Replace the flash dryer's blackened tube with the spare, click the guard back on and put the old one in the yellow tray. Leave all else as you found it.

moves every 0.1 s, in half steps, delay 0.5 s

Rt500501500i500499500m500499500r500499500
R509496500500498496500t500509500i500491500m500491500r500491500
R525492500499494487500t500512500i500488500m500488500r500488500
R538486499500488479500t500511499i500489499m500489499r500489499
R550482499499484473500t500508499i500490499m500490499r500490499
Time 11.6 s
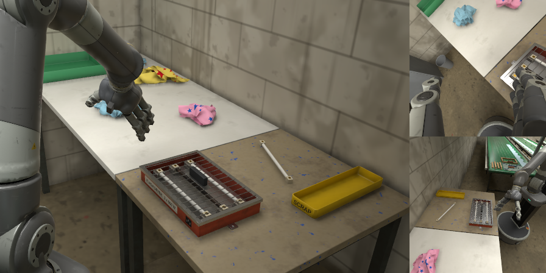C526 R444627536482577561593534483152t500408676i530590678m500590678r470590678e434524411

R557480500499484470500t500507500i500489500m500489500r500489500
R557480500500484468500t500506500i500488500m500488500r500488500
R559480499500484468500t500507500i500488500m500488500r500488500
R556480498498484469500t500507500i500488500m500488500r500488500
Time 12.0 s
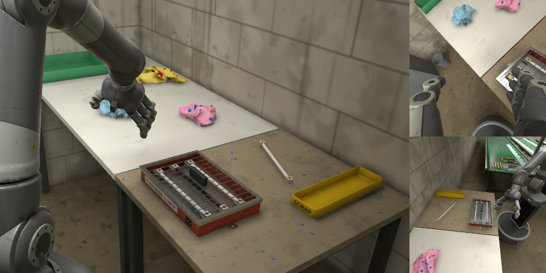C526 R448626536486578560595528487139t500417677i530580679m500580679r470580679e434524410

R556482498498484469500t500508499i500488500m500488500r500488500
R557482500500482468500t500509499i500488500m500488500r500488500
R559484499500484468500t500510499i500488500m500488500r500488500
R559484499500484468500t500510500i500488500m500488500r500488500
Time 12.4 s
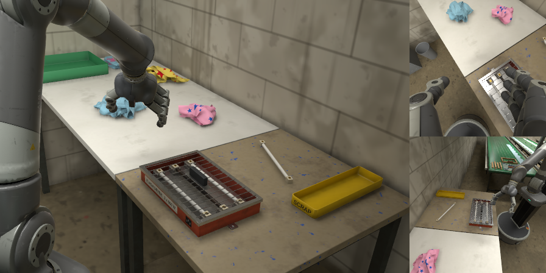C526 R461621535497581559600505500118t500425676i530566678m500566678r470566678e435524410

R556482498500484468500t500511500i500488500m500488500r500488500
R556484498498484469500t500511500i500488500m500488500r500488500
R559484499498484469500t500511500i500495500m500495500r500495500
R561486498500484468500t500512500i500495500m500495500r500495500
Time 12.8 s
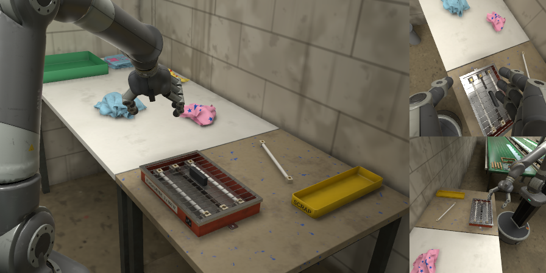C526 R474617535508580559597480513094t500434676i530552678m500552678r470552678e435524409

R558486497500484468500t500512500
R556488498500484468500t500512500
R556490498500484468500t500504499i500497499m500497499r500497499
R556494498499484470500t500516496i500490498m500490498r500490498
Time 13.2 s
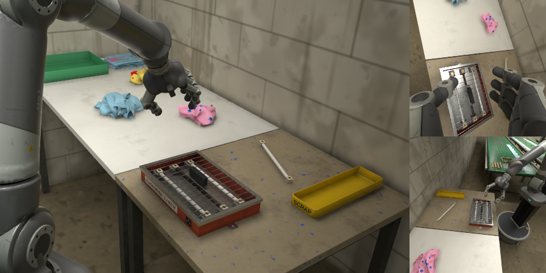C526 R487613535520577560587458526069t500446676i530538678m500538678r470538678e436524409

R549498497500486475500t500503500i500499500m500499500r500499500
R536504498501490481500t500514497i500494499m500494499r500494499
R520506498500496488500t500497502i500505501m500505501r500505501
hold
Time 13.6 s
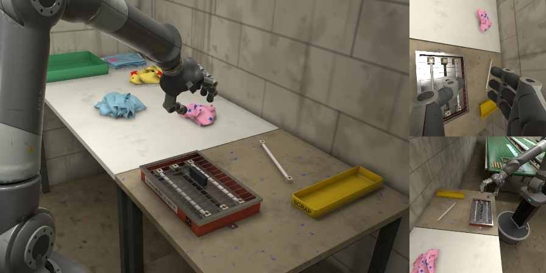C526 R501610534531571563570438536053t500459676i530535678m500535678r470535678e437524409

hold
R500500500500500500500
hold
hold
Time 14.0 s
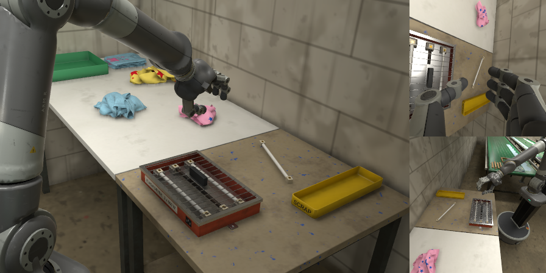C526 R510610534536566566554427543038t500468674i530530677m500530677r470530677e440524410

R498510497494500506500t500505500i500495500m500495500r500495500
R497520495489502513500
R498530492483504519500t500505500
R495538491478504522500t500505500i500495500m500495500r500495500
R494544490476504523500t500505500i500495500m500495500r500495500
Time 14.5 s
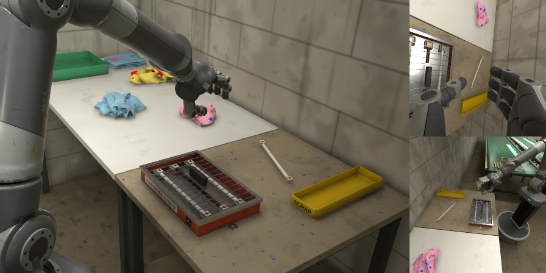C526 R510610534537565566553427543047t500464676i530534678m500534678r470534678e440525410

R494548490477504524500t500501500i500501500m500501500r500501500
R496552489477504524500t500509497i500496499m500496499r500496499
R497556490477504524500t500502500i500498500m500498500r500498500
R495562491475506525500t500508498i500495499m500495499r500495499
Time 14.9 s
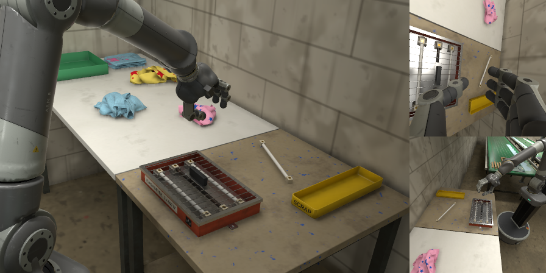C526 R510616532530575558562438548038t500468676i530530678m500530678r470530678e442525413

R495568491475504525500t500515495i500492498m500492498r500492498
R497578490477504524500t500498501i500500501m500500501r500500501
R499588489480504521500
R498590492484502516500
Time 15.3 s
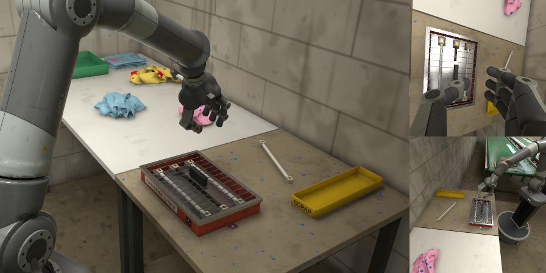C526 R508627529517589543573460555029t500474675i530526677m500526677r470526678e447529421

R497586495490502510500
R498570497496502505500i500501500m500501500r500501500
R499552498
R500538500500500500500
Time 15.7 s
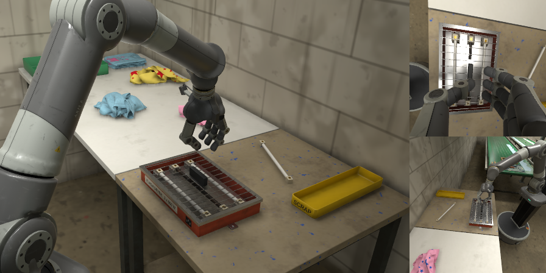C526 R507644527500597525580485558018t500480673i530522677m500522677r470522677e455537433

R500528500
R500516500
hold
hold
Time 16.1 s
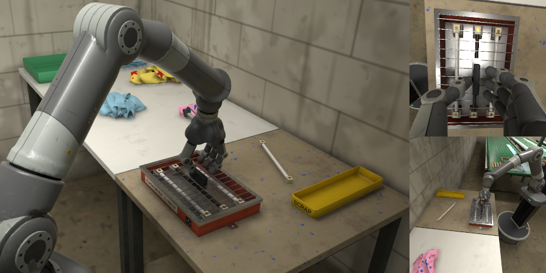C526 R506662526493598519582495557027t500474676i530524678m500524678r470524678e461545441

hold
hold
Rt500505500i500495500m500495500r500495500
R499500503
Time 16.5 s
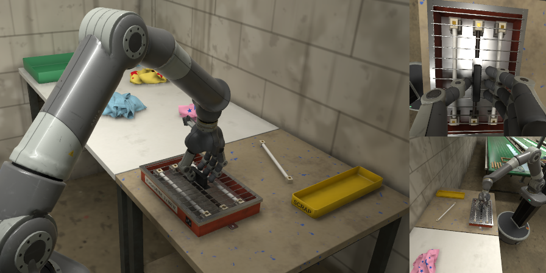C526 R506667526493598518582495557028t500473676i530525678m500525678r470525678e463548443

Ri500495500m500495500r500495500
Rt500505500i500494500m500494500r500494500
Rt500499500i500494500m500494500r500494500
Rt500499500i500494500m500494500r500494500
Ri500494500m500494500r500494500
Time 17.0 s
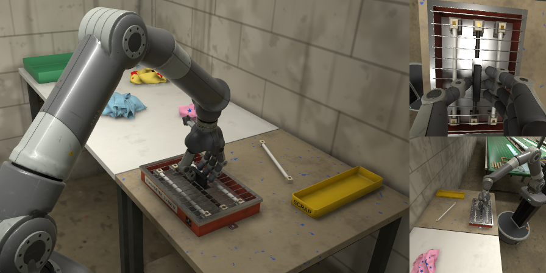C526 R506667526493598519582495557024t500475676i530523678m500523678r470523678e463548443

Ri500499500m500494500r500494500
Rt500501499i500499499m500499499r500499499
Rt500516494i500492496m500493496r500493496
Rt500530486i500484493m500485493r500485493
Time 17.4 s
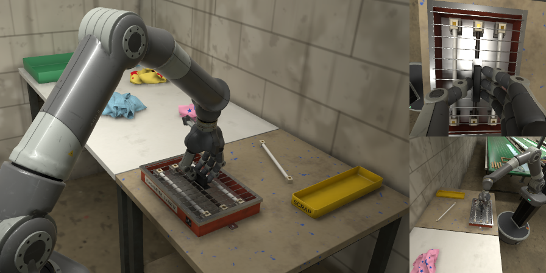C526 R506667526493598519582495557015t500478676i530516678m500516678r470516678e463548444

Rt500539478i500478490m500479490r500479490
R499496498t500537479m500479490
Rr500479490
R500492500
R500488500
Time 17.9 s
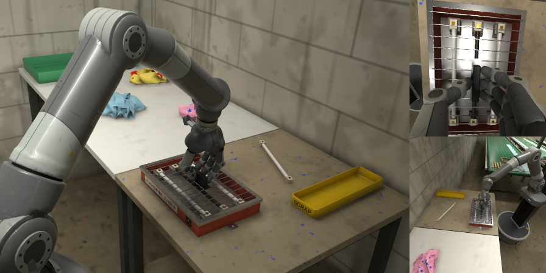C526 R506667526494598519582495557012t500478675i530514678m500513678r470513678e463548444

R500484500
R499478498
R499472498
R499482498
R500482500
R502476499
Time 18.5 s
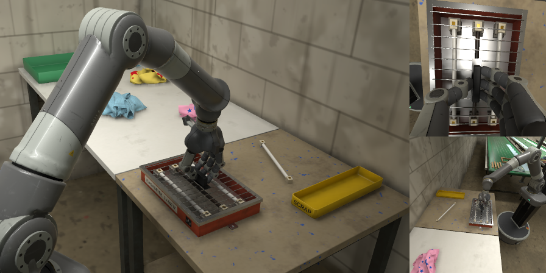C526 R506667526493598518582495557009t500480675i530513678m500513678r470513678e463548443

R501472497
R500476500
R500482500
R499488498
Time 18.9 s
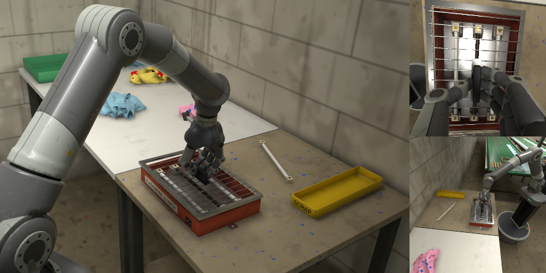C526 R506663526494598519582494557009t500481674i530513678m500513678r470513678e462546442

R502492499
hold
R500498500
hold
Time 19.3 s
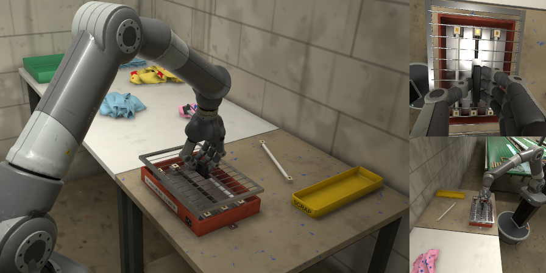C526 R506658526494598519582494557009t500481674i530513678m500513678r470513678e461544441

B500500501
B500500511
B500500529
R497498502 B500500544
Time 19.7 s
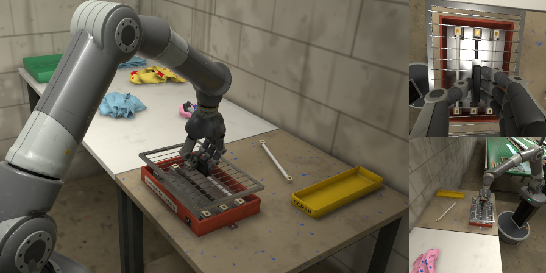C526 R506656526493598519582495557009t500481674i530513678m500513678r470513678e461544440

R494498501 B500500550
Rt500535481m500478490 B500500545
R502498499 B500500531
B501500513
R506498499 B508500501
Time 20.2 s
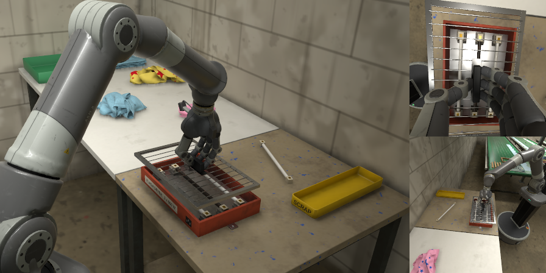C526 R500656529492598518580495560009t500481674i530513678m500513678r470513678e458544442

B520500498
B533500499
B543500500
B552500500
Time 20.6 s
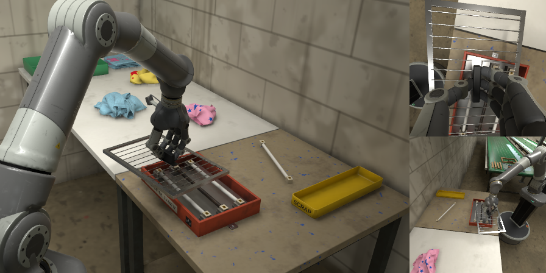C526 R478656539491598517571495570009t500480675i530513678m500513678r470513678e448544446

B558500500
B561500500
B561500500
B558500501
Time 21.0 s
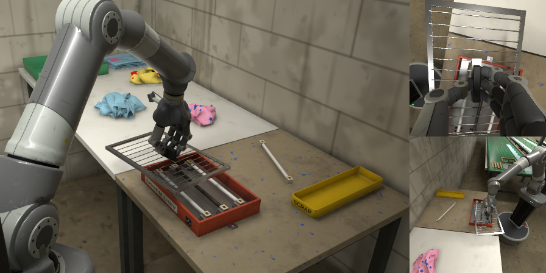C526 R481656546490598517571494571009t500480675i530513678m500513678r470513678e451544454

R499498498 B552500501
B543500500
B533500500
B521500500
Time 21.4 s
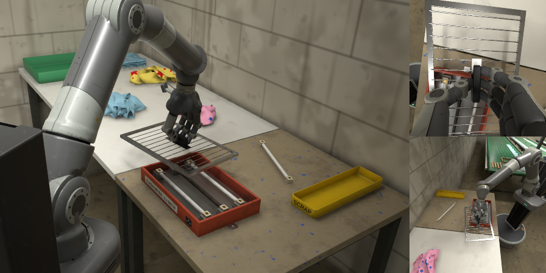C526 R489656570490598517571495571009t500480675i530513678m500513678r470513678e459544478

hold
hold
hold
hold
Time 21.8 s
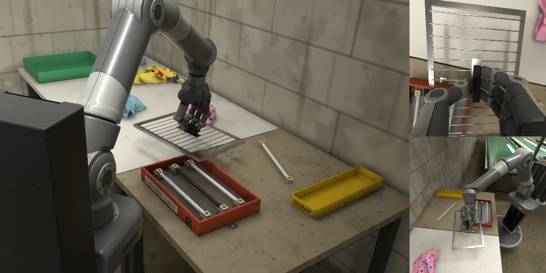C526 R496656593490598517571495571009t500480675i530513678m500513678r470513678e466544500

hold
R491486500500492500500
R479474500500482500500
R470474501500472500500
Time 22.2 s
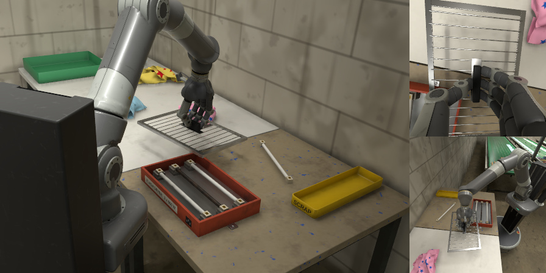C526 R498656597490598517570495571009t500480675i530513678m500513678r470513678e468544505

R464482502502466499500
R461490504503464501500
R460494502501464502500
R461498504500464500500
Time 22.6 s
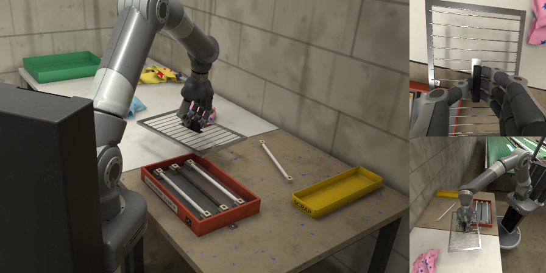C526 R497655597490598517569495572009t500480675i530513678m500513678r470513678e468544505

R461500504500462500500
R460504502500462500500
R463506503501464502500
R461510504501464502500
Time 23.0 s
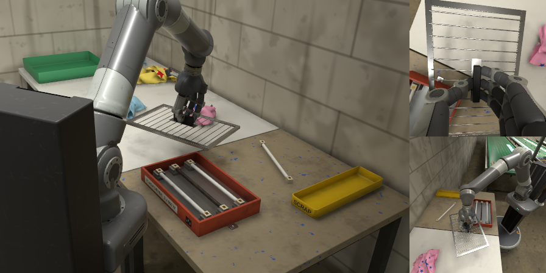C526 R489651598486598515549493587009t500480675i530513678m500513678r470513678e468543503

R461514504500464500500
R460522502500464500500
R460528502503464501500
R461542504503464501500
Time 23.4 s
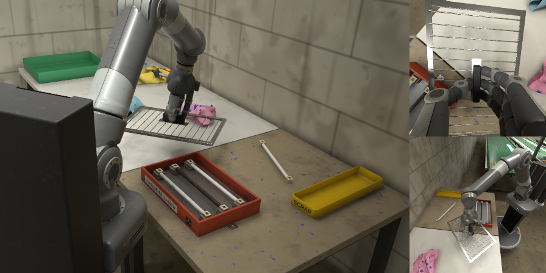C526 R480652599483598511522493597009t500480675i530513678m500513678r470513678e468544504

R463558503500466500500
R471570502500474500500
R482572501502484499500
R495556498
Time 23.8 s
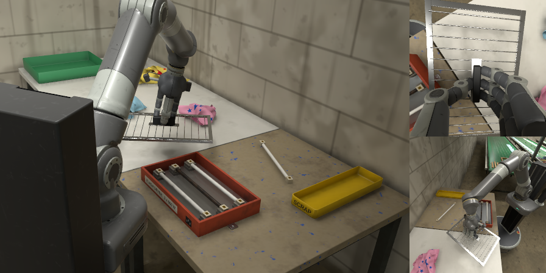C526 R471655599480598506494493600009t500480675i530513678m500513678r470513678e468546508

R499536498501498502500
R500516500
hold
R500500500
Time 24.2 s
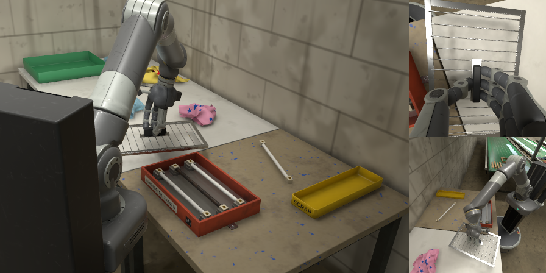C526 R463668600479598501469492595009t500480675i530513678m500513678r470513678e469552514

hold
Rt500527487i500483493m500483493r500483493
Rt500509497i500494498m500494498r500494498
Rt500499500i500501500m500501500r500501500
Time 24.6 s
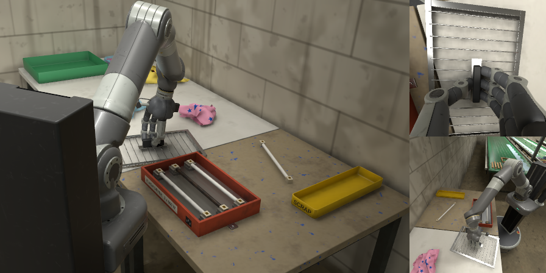C526 R463677600478598501466492594009t500480675i530513678m500513678r470513678e470556517

Rt500498500i500502500m500502500r500502500
R500500500t500497500i500503500m500503500r500503500
Rt500497500i500504500m500504500r500504500
Rt500492501i500510500m500511500r500511500
Rm500509500
Rt500496501r500507500
Rt500500501
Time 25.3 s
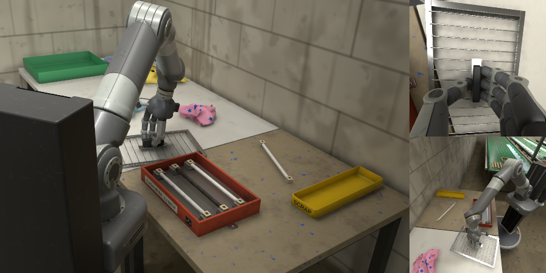C526 R463677600478598501466492594014t500478675i530515678m500515678r470515678e470556517

R500490500t500501500i500499500m500499500r500499500
R500468500t500511496i500493498m500493498r500494498
R502454495502502499500t500502500i500499500m500499500r500499500
R506458487505506497500t500512496i500494498m500494498r500494498
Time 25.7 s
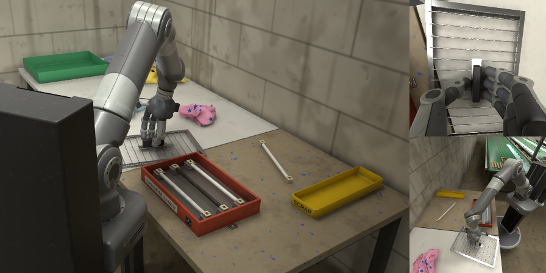C526 R463677600478598501466491594029t500471676i530524678m500524678r470524678e470556517

R512468477510512494500t500498502i500501501m500501501r500500501
R519478461515518494500t500504499i500497500m500497500r500498500
R526482448518522492500t500496502i500502501m500502501r500502501
R532486443521526493500
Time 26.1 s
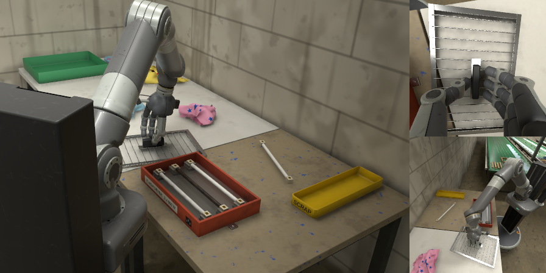C526 R463673600478598501466491594023t500476675i530522677m500522677r470522677e469555516

R531490441520530495500
R534492439519530496500
R535492436515532498500
R536494434513532499500
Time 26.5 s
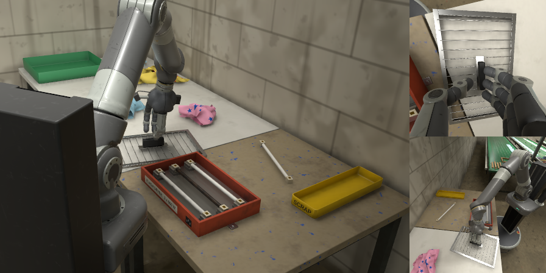C526 R466666594484598513476484596018t500479675i530521678m500520678r470521678e467545506

R538496433511532503500
R539496432507534505500
R541496431503536505500
R539498432498534508500
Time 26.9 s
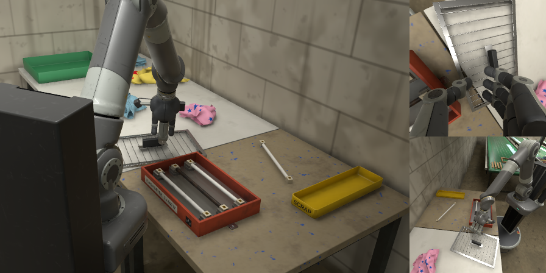C526 R474664581492595531497469595022t500476676i530522678m500522678r470522678e464533489

R539500434494534510500
R540502436492534509500
R536502438487532510500
R535504441483530510500
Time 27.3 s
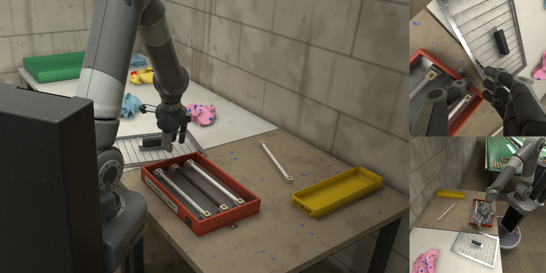C526 R482663565500592539523462590022t500476676i530522678m500522678r470522678e462527476

R536504445480528509500
R535506448480528509500
R532508452477528508500
R532510454474526508500
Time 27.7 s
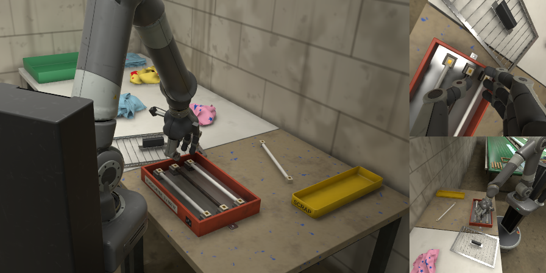C526 R491663550503594535549468581022t500476676i530522678m500522678r470522678e460524468

R531514457473524506500
R526520460475522505500
R522528469479516503500
R511538482488508502500
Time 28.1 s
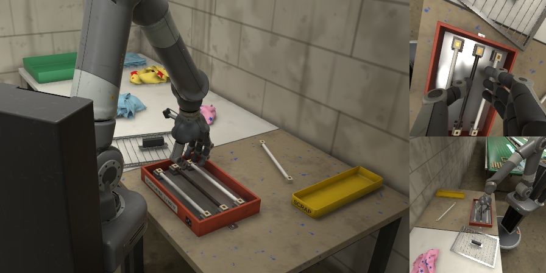C526 R498664538501598521568484571022t500476676i530522678m500522678r470522678e460524467

R503544494494504501500
R501538497
R500528500
hold
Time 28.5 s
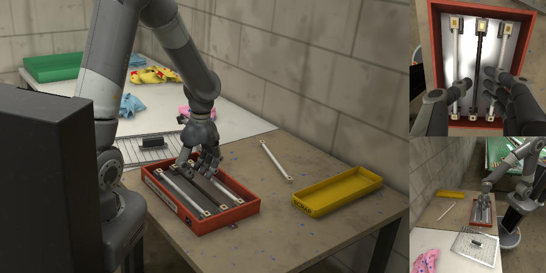C526 R504668528498600503580500560022t500476676i530522678m500522678r470522678e463526472

R500502500
hold
hold
hold
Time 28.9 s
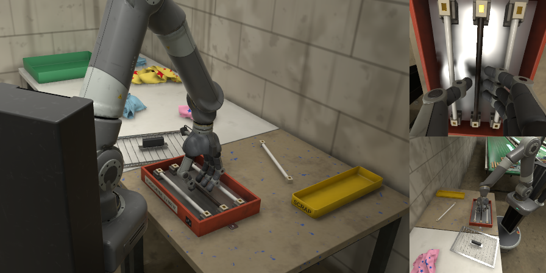C526 R506676526497600498582503557022t500476676i530522678m500522678r470522678e467530480

R498500501t500505500i500495500m500495500r500496500
hold
Rt500505500i500495500m500495500r500496500
Rt500505500i500495500m500495500r500496500
Rt500505500i500495500m500495500r500496500
Rt500505500i500495500m500495500r500496500
